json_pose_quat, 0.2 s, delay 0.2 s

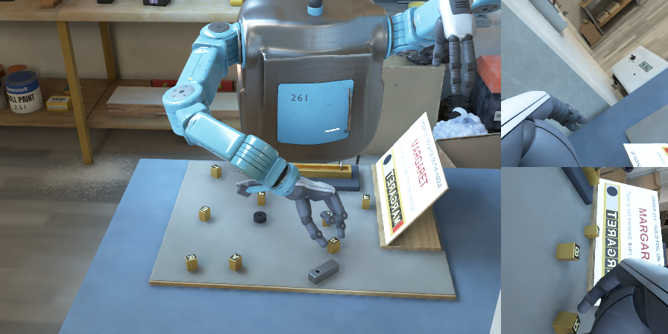R 684 -58 45, 52 31 -80, -51 86 0, 17, tips 15 24 124, 16 69 126, 6 44 74. L 627 149 347, 0 0 -100, -100 0 0, 96, tips 15 12 123, 21 -106 124, 4 -106 125. Camera 1634 -278 816, -84 6 -53, 9 100 -3
{"right": {"position": [0.684, -0.058, 0.045], "rotation": [0.306, -0.253, 0.914, 0.084], "gripper": 0.017, "thumb": [0.015, 0.024, 0.124], "index": [0.016, 0.069, 0.126], "middle": [0.006, 0.044, 0.074]}, "left": {"position": [0.627, 0.149, 0.347], "rotation": [0.000, 0.707, -0.707, 0.000], "gripper": 0.096, "thumb": [0.015, 0.012, 0.123], "index": [0.021, -0.106, 0.124], "middle": [0.004, -0.106, 0.125]}}

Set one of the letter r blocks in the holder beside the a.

{"right": {"position": [0.687, -0.055, 0.037], "rotation": [0.307, -0.251, 0.914, 0.083], "gripper": 0.005, "thumb": [0.015, 0.033, 0.125], "index": [0.015, 0.060, 0.126]}}
